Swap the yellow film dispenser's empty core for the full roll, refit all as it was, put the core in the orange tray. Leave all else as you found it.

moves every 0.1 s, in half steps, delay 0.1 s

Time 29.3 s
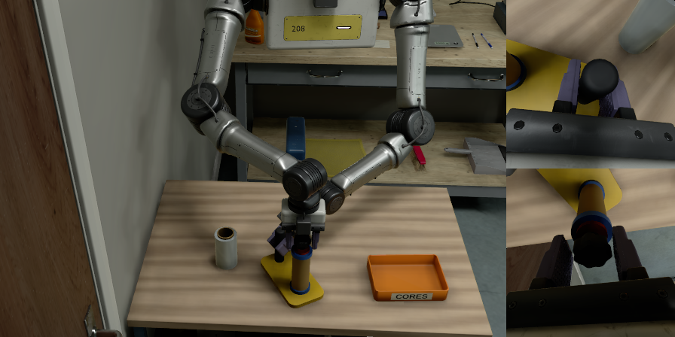C536 R525746519500600500599500488047e469691578 L510770541430551450442500581024e603727616

R500500500500612500500e511524512
R499500498500612500500
R500502500500612500500
R500500500500612500500
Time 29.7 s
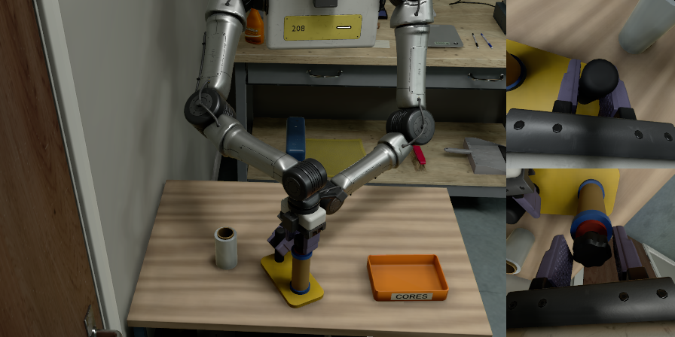C536 R525746519500600500557500418047e471696580 L510770541430551450442500581024e603727616

R500500500500612500500
R500500497500612500500
R500502500501608502486
R500500500501602502500
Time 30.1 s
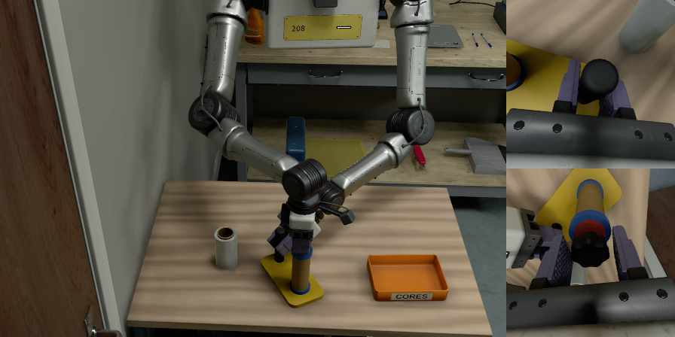C536 R525746519500600500478500403047e473700583 L510770541430551450442500581024e603727616

R500500500500582500500
R500500500500544500500
R499500498500512500492
hold
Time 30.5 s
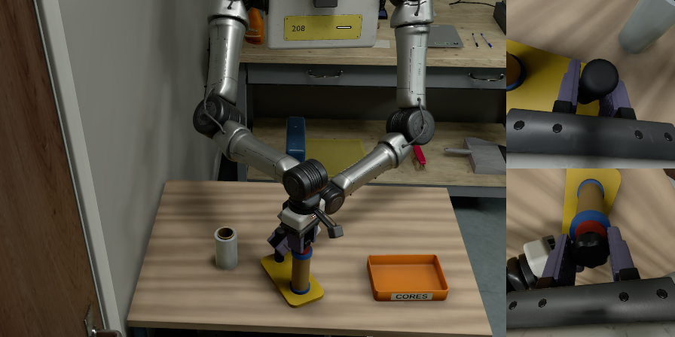C536 R525746519500600500435500424038e476702584 L510770541430551450442500581024e603727616

R499500498500486500500
R499500498500450500504
R499500498500416500500
R499500498500398500500
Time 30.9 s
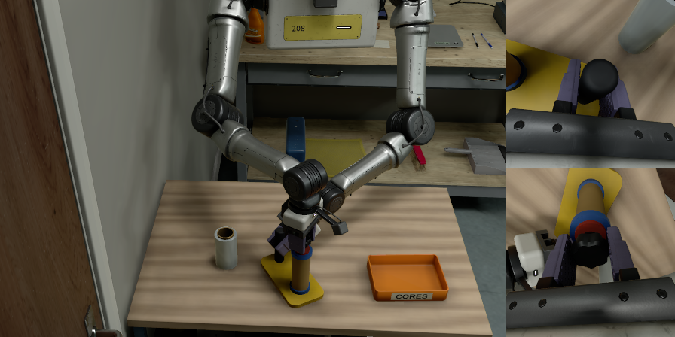C536 R525746519500600500456500410038e475701584 L510770541430551450442500581024e603727616

R500500500500390500500
R500500500500388500500
R500500500500388500500e490486492
R500498500500388500500
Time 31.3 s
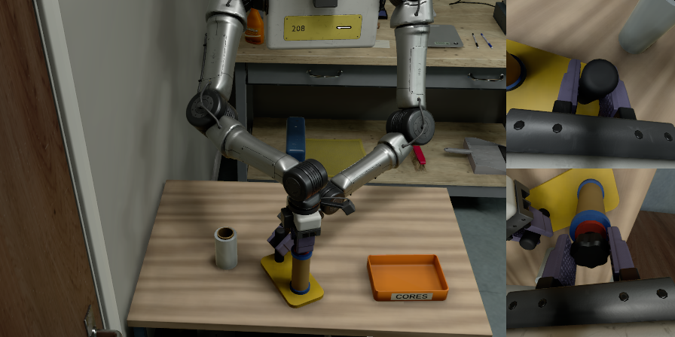C536 R525746519500600500534500406038e472697581 L510770541430551450442500581024e603727616

R500498500500388500500
R498498501500388500500
R498498501500388500500
R498498501500388500500
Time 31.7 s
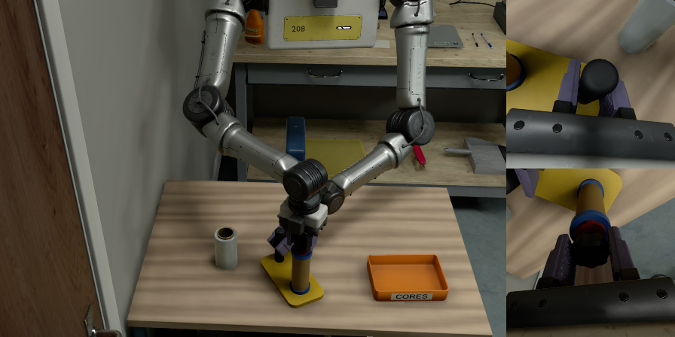C536 R525746519500600500596500472038e470692579 L510770541430551450442500581024e603727616

R498498501500388500500
R498498501500388500500
R498498501500388500500
R498498501500386500500
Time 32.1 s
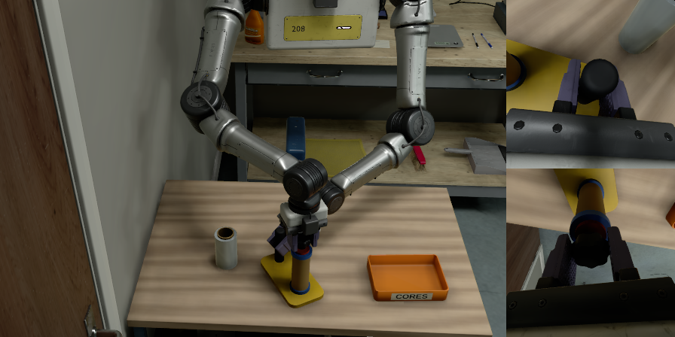C536 R525746519500600500590500543038e469689577 L510770541430551450442500581024e603727616

R498498501500388500500
R498498501500388500500
R497496502500388500500
R497496502500388500500
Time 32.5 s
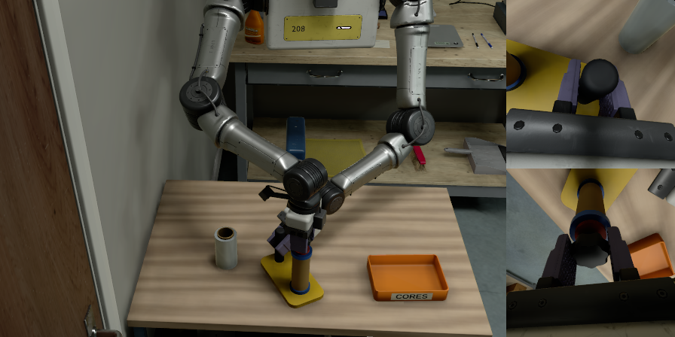C536 R525746519500600500528500596038e468686576 L510770541430551450442500581024e603727616

R497496500501388502500
R497498500501386502500e500490497
R497496500500388500500
R497498500500388500500
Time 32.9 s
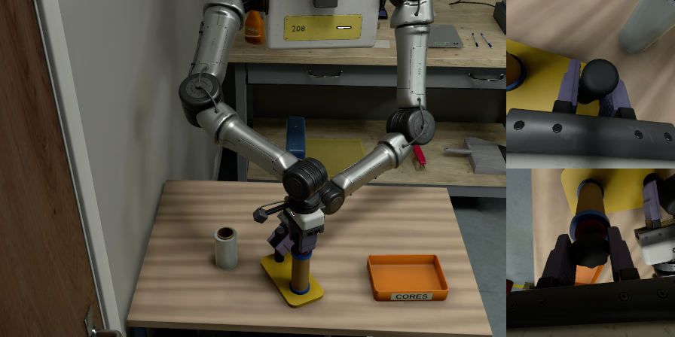C536 R525745519501600500448500585038e467683575 L510770541430551450442500582024e603727616

R497498500498388501500
R499498498498388501500
R499498498501388502500
R499498498501388502500
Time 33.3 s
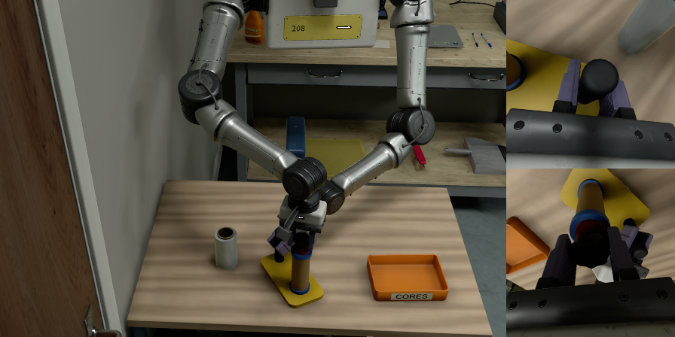C536 R525745519500600500400500508038e467679573 L510770541430551450442500582024e603727616

R500498500500390500500
R500498500499398498500
R500500500500418500500
R500500500500456500500
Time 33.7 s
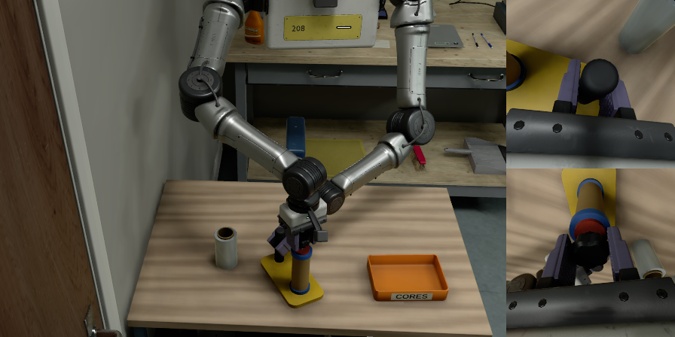C536 R525745519500600500420500440038e467677573 L510770541430551450442500581024e603727616

hold
hold
R502486499 L500500497500500500538
R502470499
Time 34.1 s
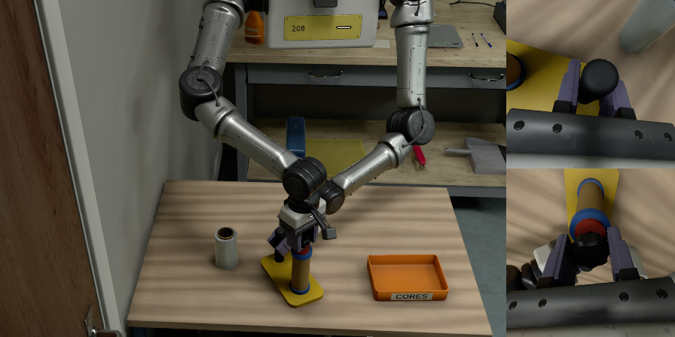C536 R525745519500600500424500435038e467677573 L510770541430551450442500581024e603727616

R500450497497502500500
R505434497496504498500
R513418491493510493500
R524410488486516488500
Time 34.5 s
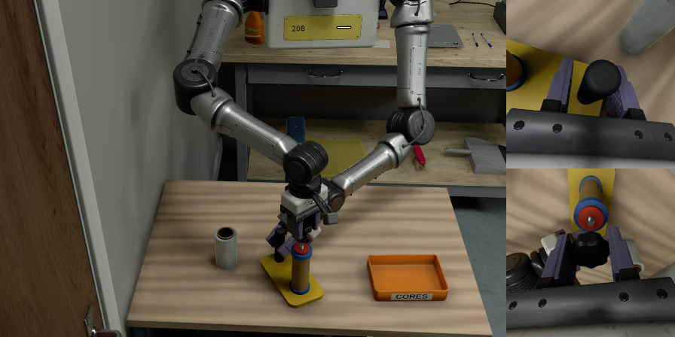C536 R526733519501600498422500437038e464672572 L511770541430551450442500581043e603727616

R527404486482522485500
R530402484481526484500 L501498502
R533400481480526482500 L506492505
R535398483479526481500e495472496 L514482512
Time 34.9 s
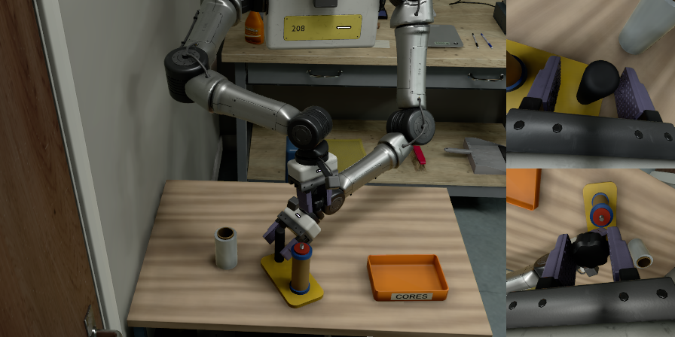C536 R532712515511598483413501451038e461664570 L511769541430551450442500581062e603727616

R533398484479526481500e498472497 L527464520502498499500
R530400484480526482500e504464495 L537446521
R531398481479526481500 L539434507504494495500
R531400481477524482500 L534428486510490490500
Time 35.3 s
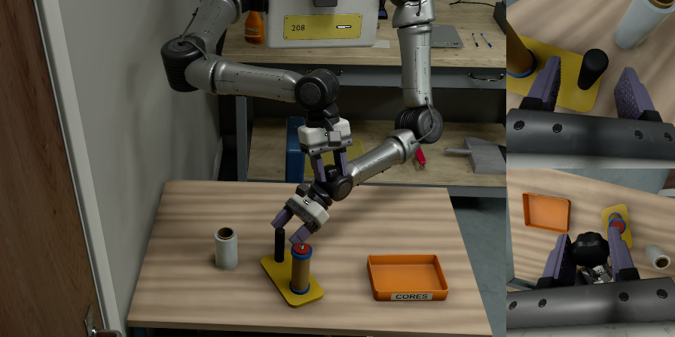C536 R539690512519592466405508468038e460657570 L517760545431552450441500581062e610728620

R527408483480522485500 L525428466517484486500
R524422486484520487500 L520430449519480482500
R518444490489514491500 L520442442519478479500
R509464496493508493500 L520458442519478479507
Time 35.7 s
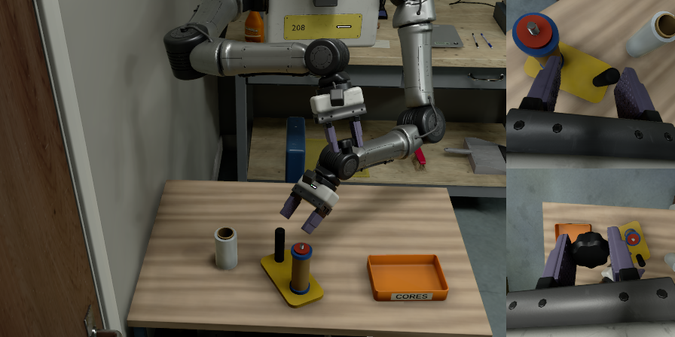C536 R545670508522583449403515483038e463648568 L523744535447568449429498571062e608724612

R503486498498504497500 L520472445521478481500
R502496499 L520480449519478482500
L515490462514484485500e482468457
L510494476510490490500e493474466
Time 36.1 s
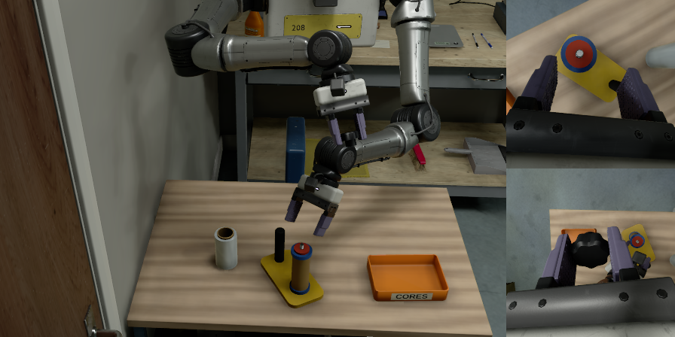C536 R545668508522582448403517484038e464647568 L527739525463579452420499560069e603717604

L506498488e497486482
Le499494496
hold
hold
